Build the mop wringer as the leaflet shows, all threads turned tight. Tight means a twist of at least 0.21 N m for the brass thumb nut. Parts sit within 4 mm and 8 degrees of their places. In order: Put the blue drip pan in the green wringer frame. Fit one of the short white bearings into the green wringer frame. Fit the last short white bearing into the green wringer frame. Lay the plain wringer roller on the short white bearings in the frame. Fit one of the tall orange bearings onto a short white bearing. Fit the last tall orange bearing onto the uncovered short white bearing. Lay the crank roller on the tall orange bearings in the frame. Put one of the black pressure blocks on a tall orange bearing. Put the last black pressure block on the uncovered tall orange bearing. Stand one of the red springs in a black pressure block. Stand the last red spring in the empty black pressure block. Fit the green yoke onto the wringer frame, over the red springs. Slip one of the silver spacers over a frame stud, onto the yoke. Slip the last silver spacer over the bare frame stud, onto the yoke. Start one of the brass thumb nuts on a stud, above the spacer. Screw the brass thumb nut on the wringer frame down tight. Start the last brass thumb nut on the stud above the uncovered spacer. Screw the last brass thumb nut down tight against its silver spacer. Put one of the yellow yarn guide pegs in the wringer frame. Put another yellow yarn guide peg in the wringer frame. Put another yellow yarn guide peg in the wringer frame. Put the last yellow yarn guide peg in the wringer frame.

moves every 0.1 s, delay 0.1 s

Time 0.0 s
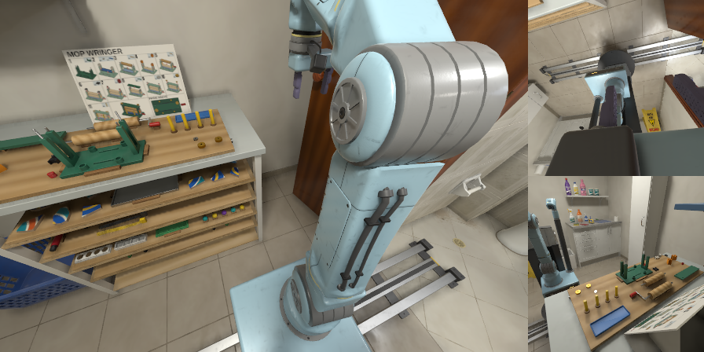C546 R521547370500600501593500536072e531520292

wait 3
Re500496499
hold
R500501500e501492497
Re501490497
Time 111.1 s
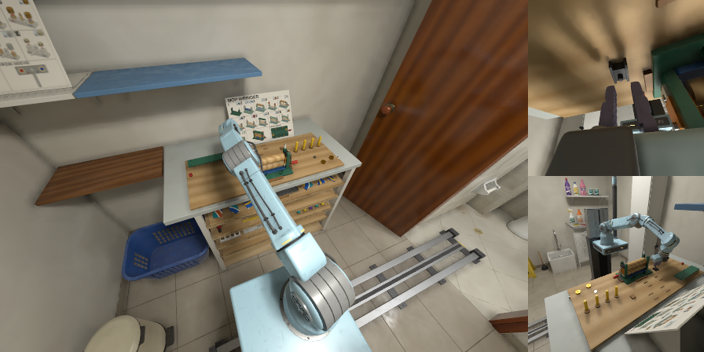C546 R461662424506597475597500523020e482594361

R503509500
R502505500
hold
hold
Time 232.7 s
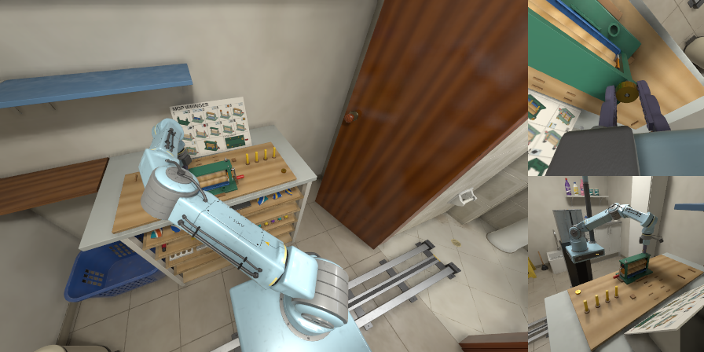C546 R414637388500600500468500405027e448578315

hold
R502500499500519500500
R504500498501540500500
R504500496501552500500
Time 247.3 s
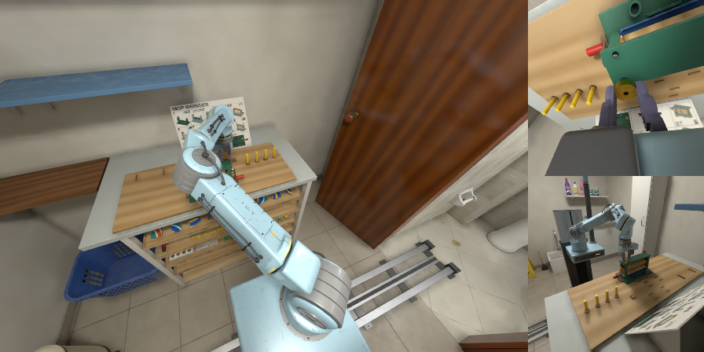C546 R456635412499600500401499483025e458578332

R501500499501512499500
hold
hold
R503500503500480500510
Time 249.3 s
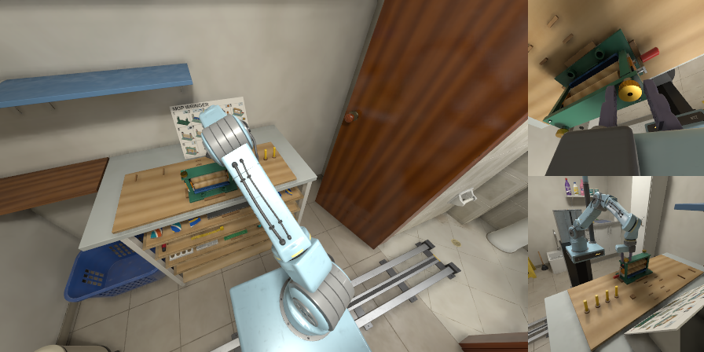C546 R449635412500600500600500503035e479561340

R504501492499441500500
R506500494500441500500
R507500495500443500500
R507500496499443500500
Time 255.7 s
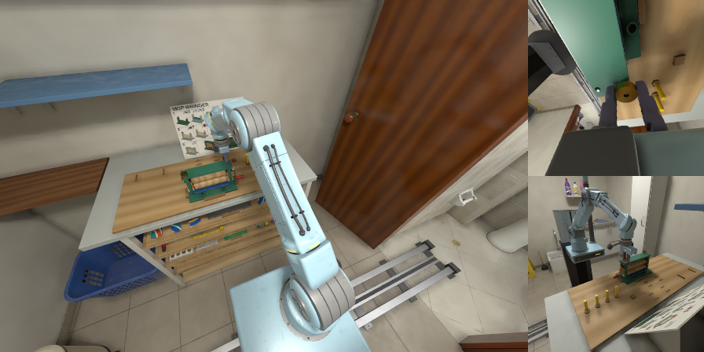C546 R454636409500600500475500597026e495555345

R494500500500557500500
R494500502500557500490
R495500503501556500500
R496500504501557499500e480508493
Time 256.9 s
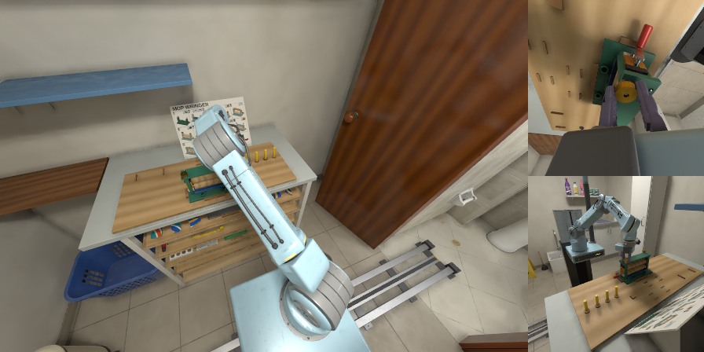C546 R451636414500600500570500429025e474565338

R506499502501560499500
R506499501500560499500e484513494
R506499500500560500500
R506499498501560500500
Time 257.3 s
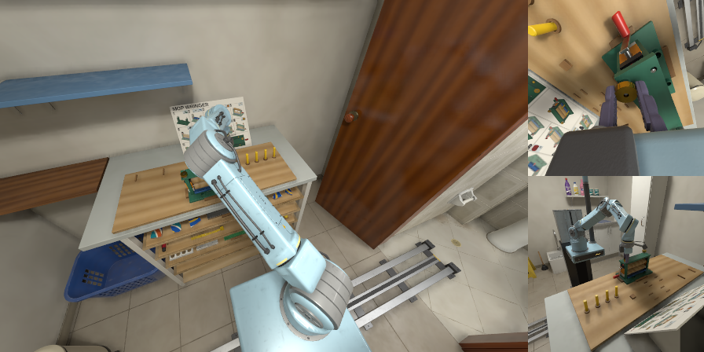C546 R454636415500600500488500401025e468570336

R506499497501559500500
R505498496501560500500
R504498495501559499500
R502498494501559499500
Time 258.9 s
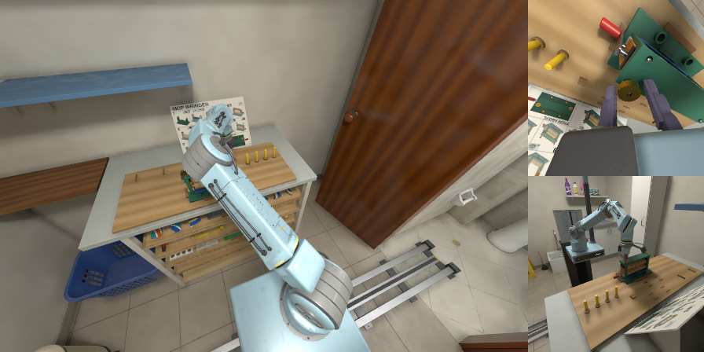C546 R455636416500600500469500405035e466572336

R491501499499440500500
R492500498500441500500
R492500495500441500500
R493500494499441500500
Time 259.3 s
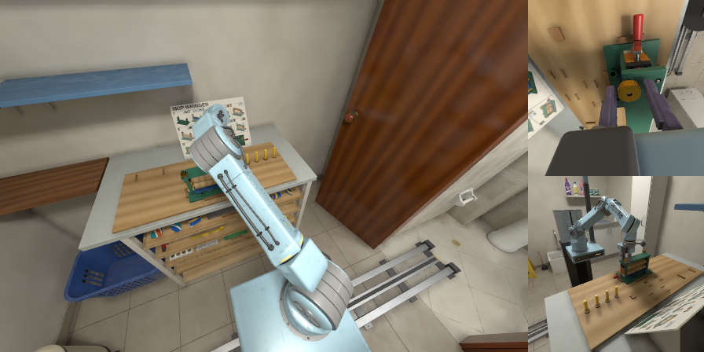C546 R451636416500600500555500416035e471568339

R495500493499440500500
R497501492499441500500
R498500491500440500500
R500500491500440500500e512488499
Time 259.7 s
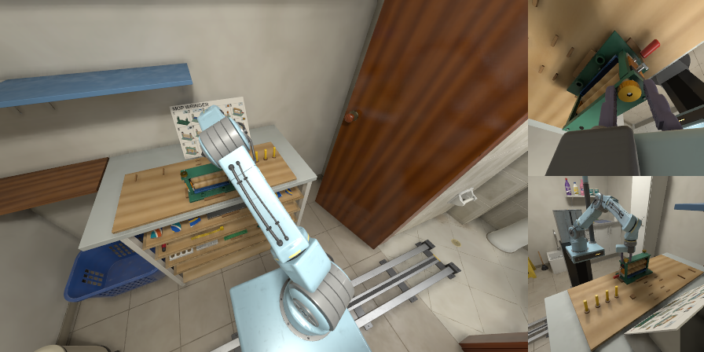C546 R449636412500600500600500491035e477563340

R502500491499440500500e513488500
R504500492499441500500e516488502
R506500494500442501500e518489503
R507500494500443500500
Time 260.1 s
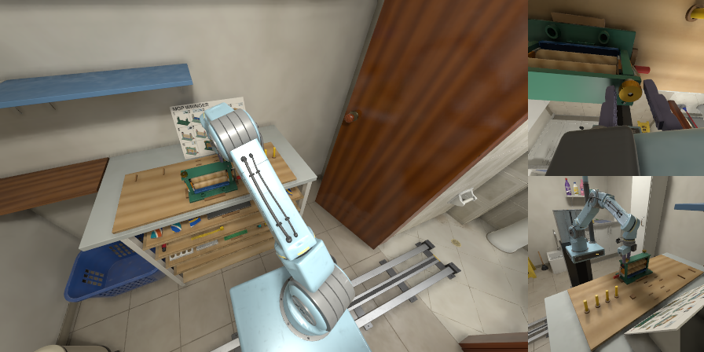C546 R450636409500600500570500572035e483558340

R508500496499443500500
R508500498499444500500
R508500502500445500500
R506500504500446501484
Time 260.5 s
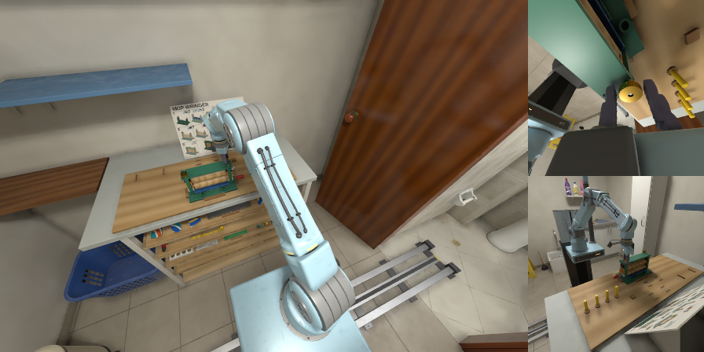C546 R454636408500600500491500600035e491555343

R503500503499473501500
R498500501500514500500
R494500499501542500500
R493500500501554500500
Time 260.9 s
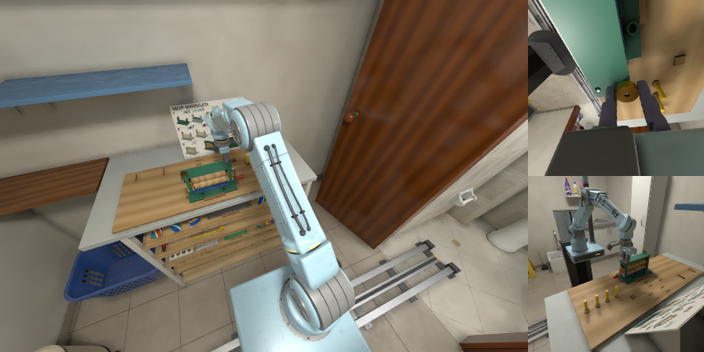C546 R454636409500600500475500597027e495555345

R493500501500557500500
R493500502500558500500
R494500504500558500490e479507493
R495500505501557499500
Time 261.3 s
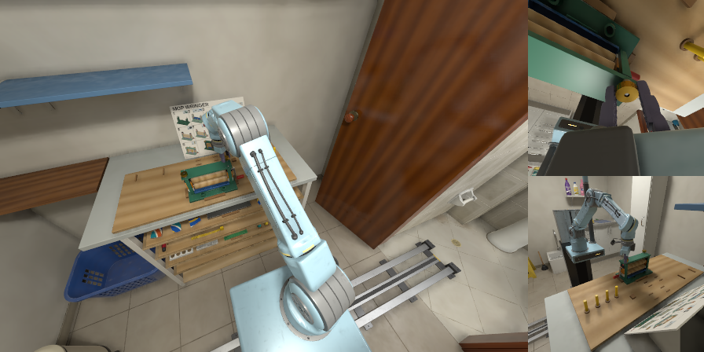C546 R452636409499600500556501583027e488556342

R496500506501558499500
R498500506501558500500
R499500507501559500500
R501500507500560499500
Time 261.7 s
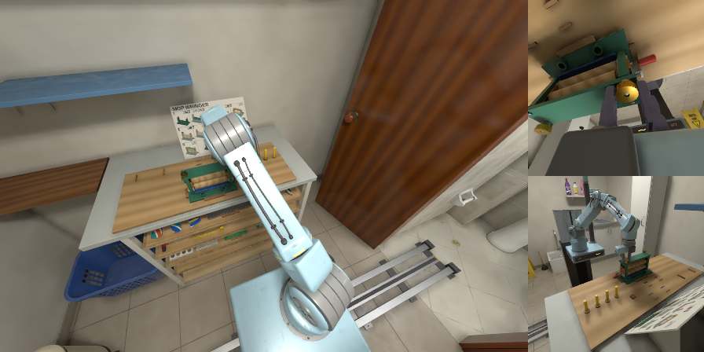C546 R450636412499600500599501510027e480560339

R502500506500559499500
R504499505500560499500
R505499505501561499500
R506499503501560500500
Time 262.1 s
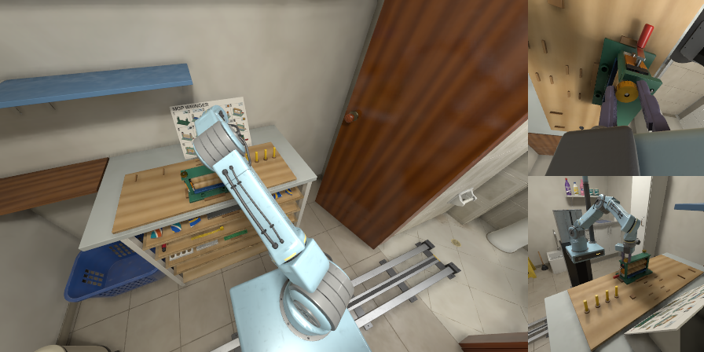C546 R451637414500600500570500429027e474565339

R507499502501560500500e485512494
R507499500500559500500e484513494
R507499499500559500500
R507499497500560500500
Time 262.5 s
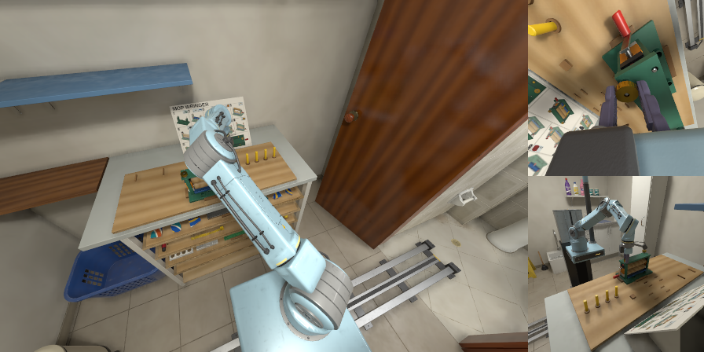C546 R454637415500600500489500401027e468570336

R506499496501560500500
R505499495501560499500
R503498494500559499500
R502498493500559500500
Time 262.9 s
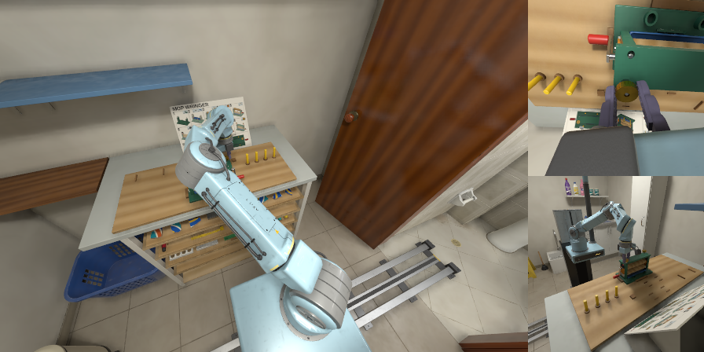C546 R456637414500600500415500448027e461575333

R501498494501550500500
R500498497501528500500
hold
hold
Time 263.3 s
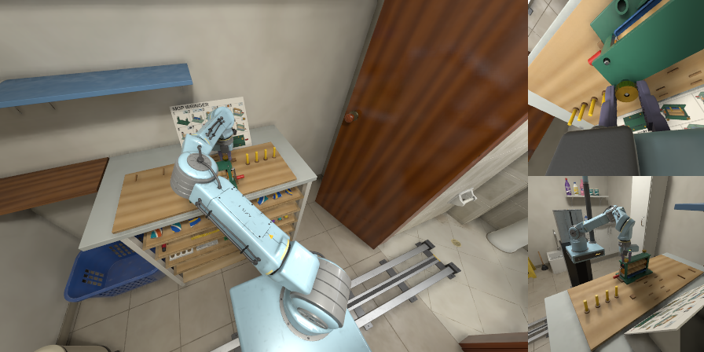C546 R457637412500600500400500503027e456581331

R501498503500479500510e505495503
R502499505500459500508
R501499507500447500500
R498501508499442500500
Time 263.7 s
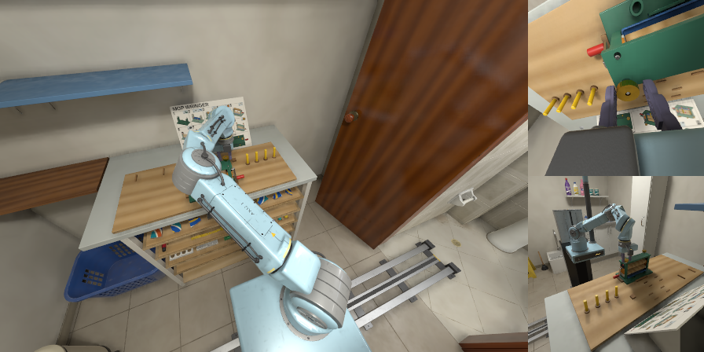C546 R457636413500600500406500465035e458579332

R495500507499440500500
R493500505500440500500
R492500503500440500500
R491501502499441500500e512493507
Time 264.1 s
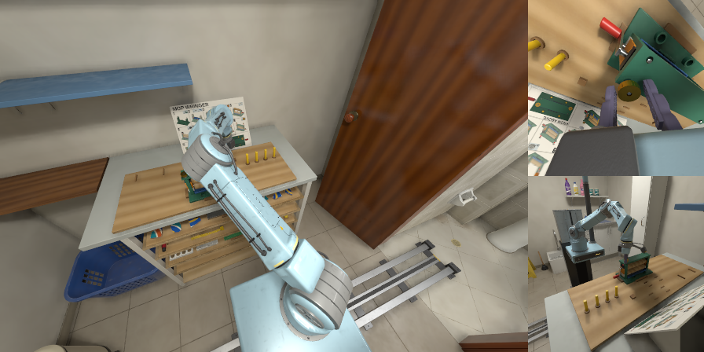C546 R455636416500600501469500405035e466572336

R491500500499440500500e511493506
R491500497499441500500e511492504
R492500496499440500500
R494501494499440500500
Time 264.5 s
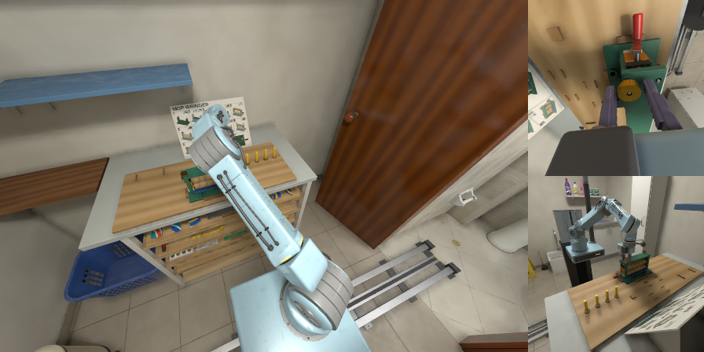C546 R451636415500600500555500417035e471568339

R495500493500441500500
R496499491500440501500
R498500491499440500500
R501501491499441500500
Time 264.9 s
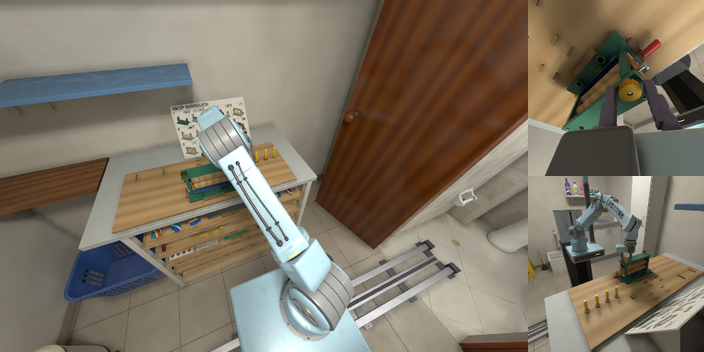C546 R449636412500600500600500491035e477563339

R502500492500441500500
R504500492500441500500e514488501
R505500493499441500500e515490502
R507500495499442500500e517491504
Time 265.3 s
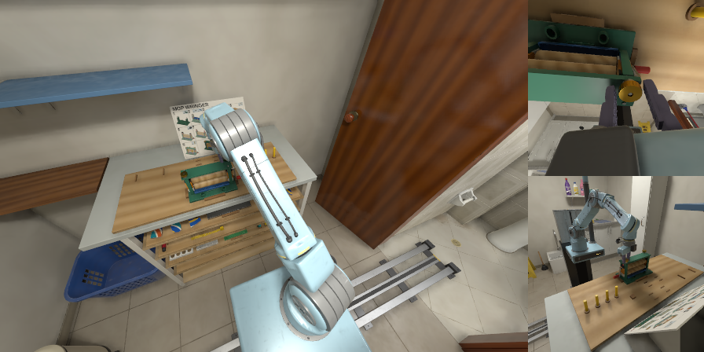C546 R450637409500600500569500572035e483558340

R509500497500443501500e519492505
R508500498500444501500
R507500501499445500500
R506500504499446500484
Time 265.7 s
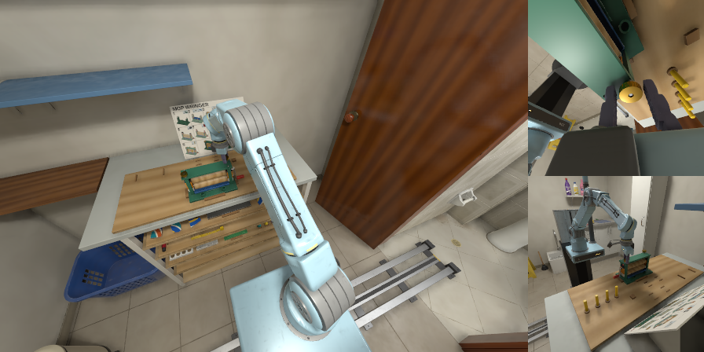C546 R454636408500600500491500600035e491555342

R503500504500472500500
R499500501500513500500
R495500499500543500500
R494500499500554500500
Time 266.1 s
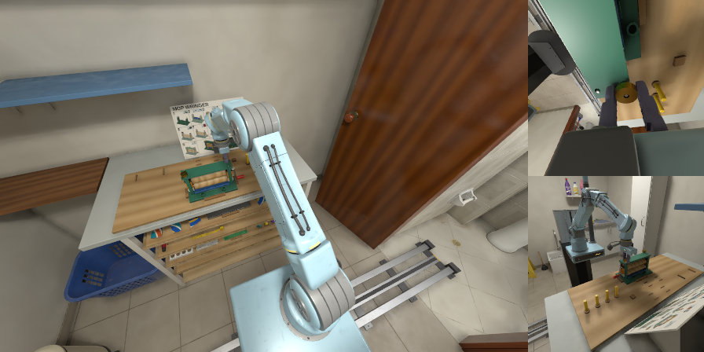C546 R454636409500600500475500597026e495555345

R494500500501557500500
R494500501501557499490
R495500502500558499500
R496500503500559500500
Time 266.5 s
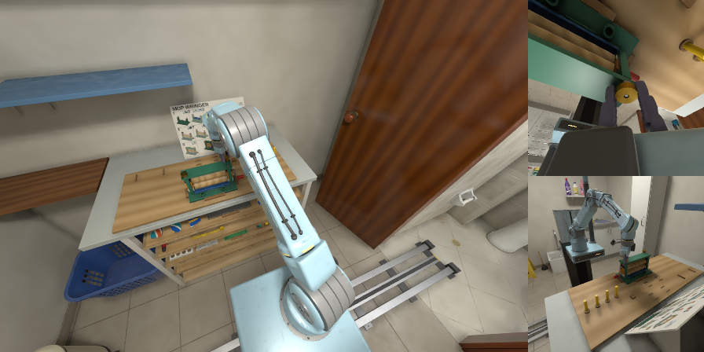C546 R452637409500600500556500583025e488557342

R497500504500559500500
R498500505500560499500e480511494
R499500505500561499500e479512494
R500499505501561499500
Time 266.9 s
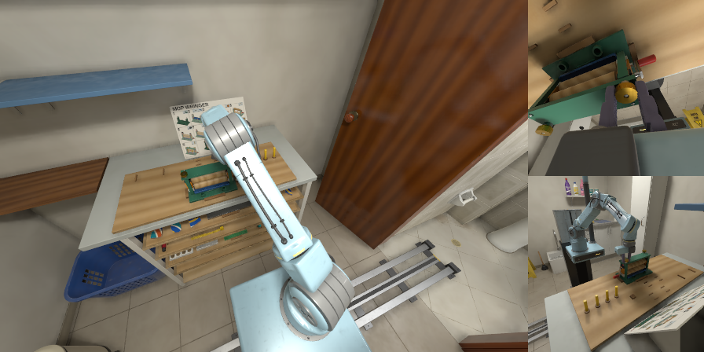C546 R450637412500600500600500509025e480561340

R502499505501561499500
R503499504500561500500
R504499504500560500500
R505499503500560500500
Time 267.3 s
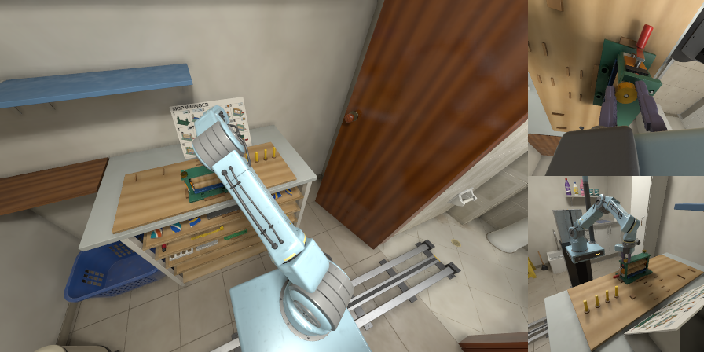C546 R451637414500600500569500428025e474565338

R505499501501561499500
R505499500501560499500
R505499499501559500500e484513493
R505499498501560500500e483514492
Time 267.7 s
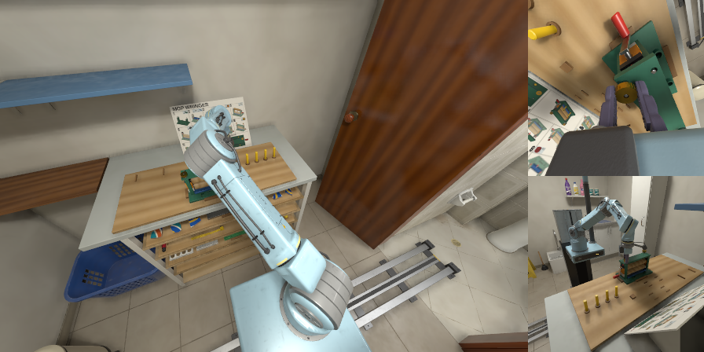C546 R454637415500600500486500401025e468570336

R505498497501560500500e484513492
R504498496501559500500e484513491
R503498495501561500500
R502498494501560500500
